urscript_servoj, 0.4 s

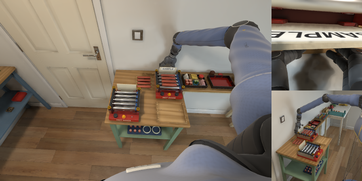R joints 83 48 -116 58 -52 17 39, 898 -601 46, 11 12 -99, 38 91 16, 49, tips 0 -36 176, 15 35 178, -15 36 178. Torso joints 877. Base. Head -19 51. Camera 129 -33 867, 59 -20 -78, -33 -94 0
servoj([1.4551, 0.8361, -2.0313, 1.0132, -0.9064, 0.2951, 0.6870])
rq_move(173)
set_thumb([0.000, -0.036, 0.176])
set_index([0.015, 0.035, 0.178])
set_middle([-0.015, 0.036, 0.178])
set_torso([0.877])
set_base([0.000, 0.000, 0.0000])
set_head([-0.3333, 0.8866])

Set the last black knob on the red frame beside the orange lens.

servoj([1.4481, 0.8550, -2.0281, 1.0092, -0.8970, 0.3088, 0.6679])
rq_move(170)
set_thumb([0.000, -0.038, 0.177])
set_base([0.000, 0.000, 0.0003])
